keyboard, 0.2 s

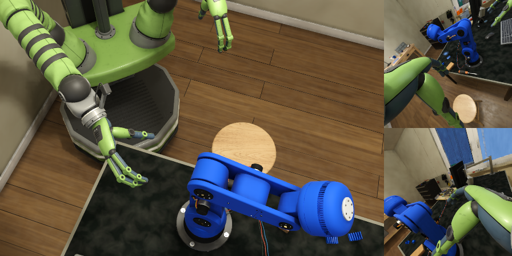R -83 985 472, 83 53 -16, -11 -13 -99, 118, tips 15 -28 141, 23 110 144, 6 110 144. L 92 943 869, 0 100 0, -46 0 89, 118, tips 15 27 141, 23 -110 144, 6 -110 144. Camera 1389, 3 87 50, 100 -4 0

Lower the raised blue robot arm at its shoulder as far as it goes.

R> d28 f3 s7 e3 l7
